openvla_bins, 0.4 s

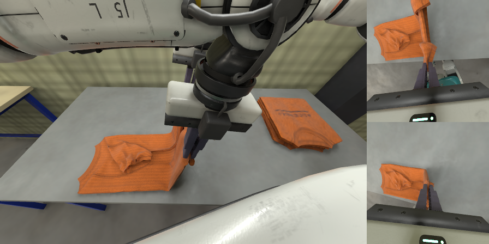R 13 -87 427, -18 65 74, 98 10 15, 7. L 15 70 289, -17 65 74, 98 10 14, 6. Base. Head -17 49. Camera 1338, 0 -66 -75

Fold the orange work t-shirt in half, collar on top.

129 128 128 128 129 129 12 129 128 128 128 129 129 10 128 128 128 128 128
